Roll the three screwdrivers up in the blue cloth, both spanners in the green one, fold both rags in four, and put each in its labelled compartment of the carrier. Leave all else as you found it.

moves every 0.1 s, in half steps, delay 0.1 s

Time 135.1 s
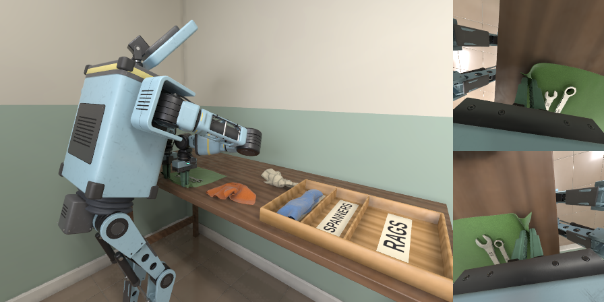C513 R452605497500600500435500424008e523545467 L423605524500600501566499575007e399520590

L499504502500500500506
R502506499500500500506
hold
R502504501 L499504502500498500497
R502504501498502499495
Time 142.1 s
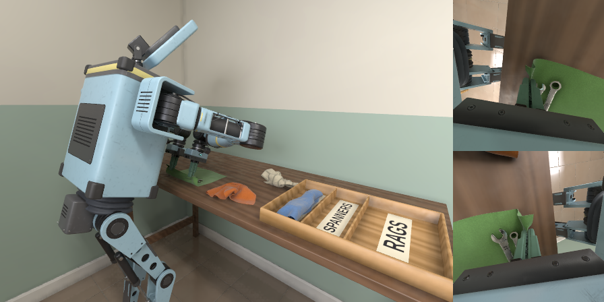C513 R458596504475592471439462430002e526539465 L429596530475592471560539570002e390516595

R516500519481500518500 L516500519481500518500
R518508519481500516500 L516506519481500518500
R518512519481500516500 L518512519481502516500
R518516519481500516500 L517516521481500516500
R516518519481500516500 L516518519481500516500
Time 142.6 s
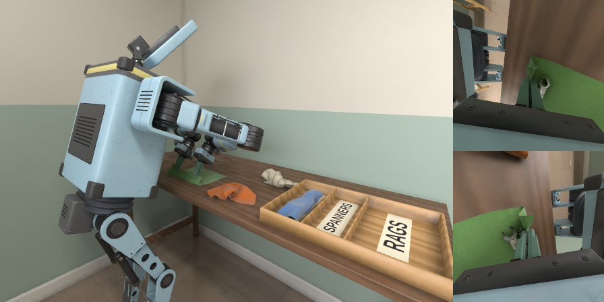C513 R463597509461580455447440439002e524541468 L434597536461580455553560560002e391524594

R514516516481500516500e483514525 L512516516481500516500
R512512511481500516500e483512525 L509512513483500516500
R506508508482500514500 L506510508483500516500
R503506503489500510500 L503506503489500510500
hold
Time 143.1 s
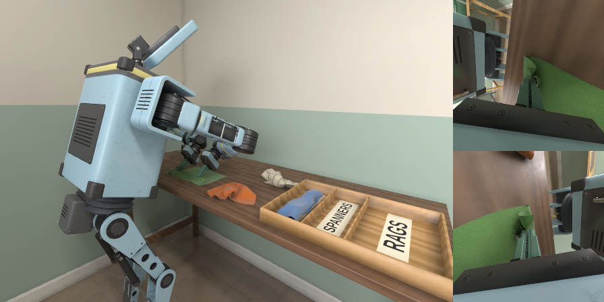C513 R466600513450565443457424451002e520546474 L437600539450565442542576549002e395533590

hold
hold
hold
hold
R500500500506500493510 L502500501508500494506
R502500501514500487500 L502500501514500487510e496474509
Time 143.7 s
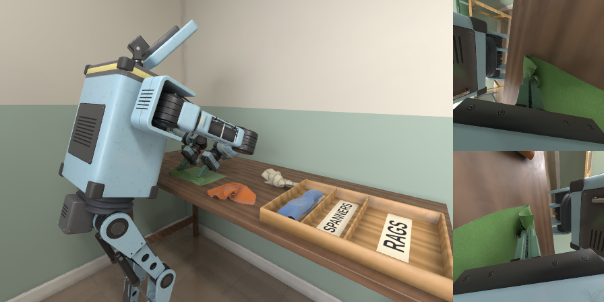C513 R466600513449564443458423451002e519546474 L437600539450565442542576549002e395534589

R502498501517500484500 L502500501516500486500
R502500501518500486506 L501504502518500486506
R503500503518500486500 L503504503519500484500
R505500505516500486500 L503506503517500484500
R508500510516500486500 L508504508517500484500
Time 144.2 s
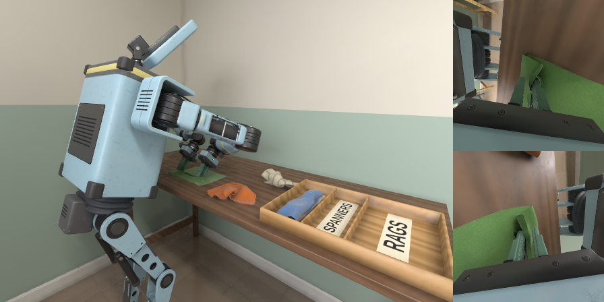C513 R467600513459578453449438441018e522543471 L437600539459578453551562559017e394527592

R511500513517500484503 L513504514519500484503
R518500519517500484500 L519504522519500484500
R522502526518500486500 L522504526518500486500e503474503
R525502529518498486500e506482502 L525502529516500486500e504474501
R525500529516500486506 L527500530517500484507
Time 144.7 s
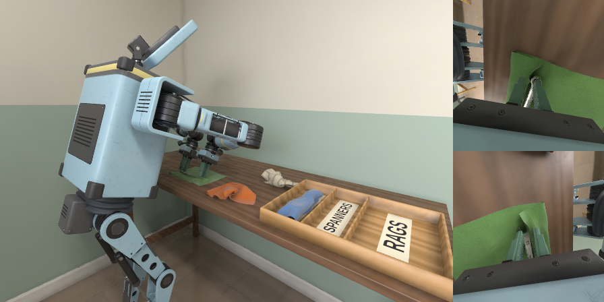C513 R471600518471590467441456432021e524539470 L441600544471590467559544568020e393521593

R525494531516500486500 L525496529519500484500
R525492529516500486504 L525492529518500486504
R527484530519500484500 L527484530517500484500
R527480532519500484505 L529482530517500484505
R527482532518500486500 L529482532516500486500
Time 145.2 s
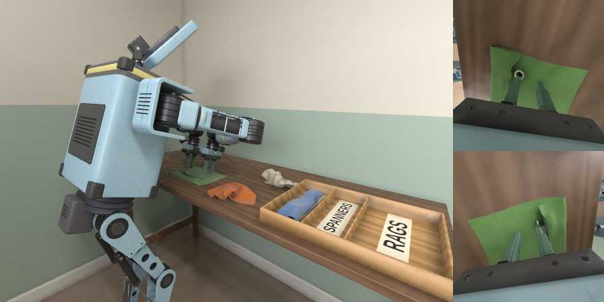C513 R478598526485597482436477426031e526535470 L448598552485597483564523573031e393516593

R529488532516500486500 L528488534516500486500e502476499
R534496538514500487500 L532496537514500487500e505482497
R535504540511500490500 L534504538511500490500
R530508535508500492500 L530506535510500492500
R524506527508500494500 L523506529508500494500
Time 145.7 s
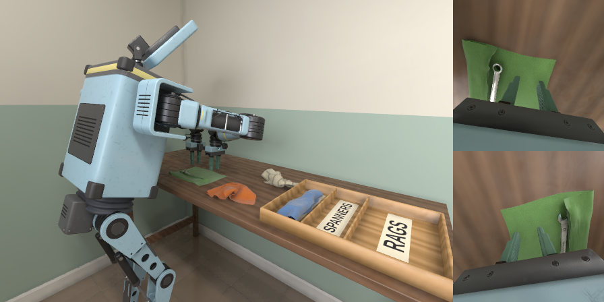C513 R486596536497600496435495425036e526532471 L457596562497600496565505575036e394511593

R512502516 L514504516505500495500
R503502505502500499500
hold
hold
R503512503 L505512505
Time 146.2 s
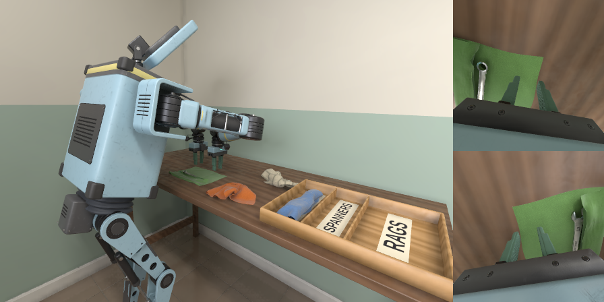C513 R489597539500600500435500424036e525532472 L460597565500600500566500575036e395512593

R507524506e497504505 L510524509
R507528504 L508528508
R505520503 L507522506
R502518501 L503516503
R500514500 L500514500
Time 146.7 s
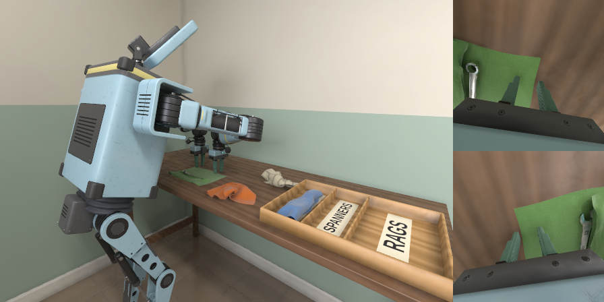C513 R491602540500600500435500424036e525533473 L462602567500600500566500575036e396515592

R500512500 L500512500
R500510500 L500510500
R500508500 L500508500
R500506500
L500504500
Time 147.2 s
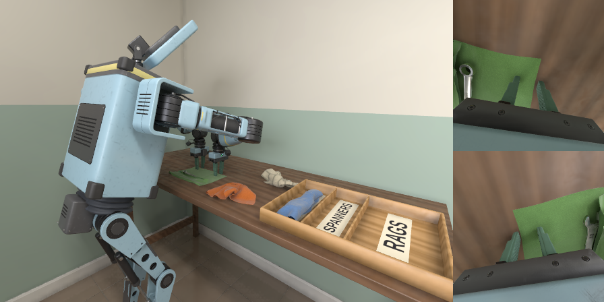C513 R491605540500600500435500424036e524535473 L462605567500600500566500575036e396517592

hold
hold
hold
R500504500500500500494 L500504500500500500494
hold
R500504500 L500504500
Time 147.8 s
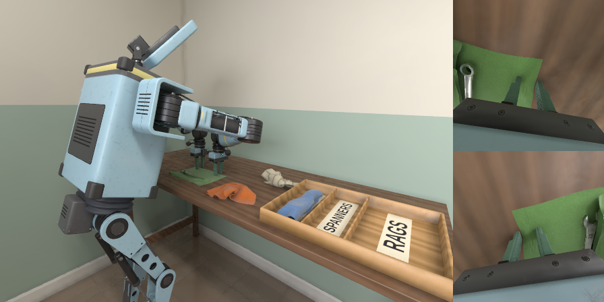C513 R491605540500600500435500424030e524535473 L462605567500600500566500575030e396517592

hold
R500504500500500500494 L500504500500500500494
L498504499
R499504498500500500494 L498504499500500500494
R497504497 L497504497
R497504497500500500494 L497504497500498500494
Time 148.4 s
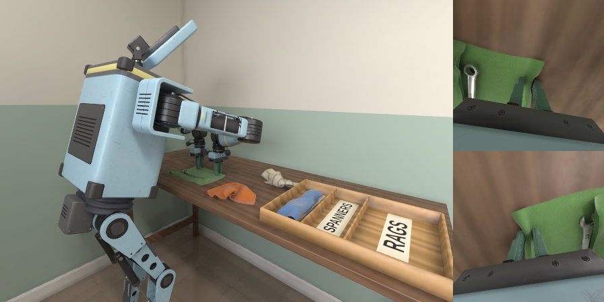C513 R490605540500600500435500424018e524535473 L462605567500600500566500575018e396517592

R497504495 L495504497
R497504495500500500496 L497504497500500500496
R497504495 L497504497
R497504495 L497504497
hold
